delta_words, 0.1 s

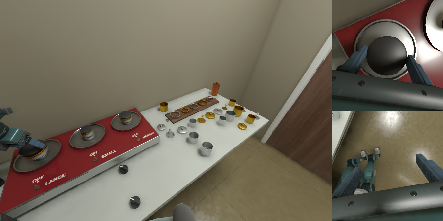R 433 183 197, 0 100 0, 99 0 -11, 110. L -551 437 339, 1 94 34, 100 0 -3, 79. Base. Camera 567, 0 60 80, 100 0 0

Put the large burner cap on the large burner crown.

R right 0 L down 7 tipaway 0 close 11 B500500500
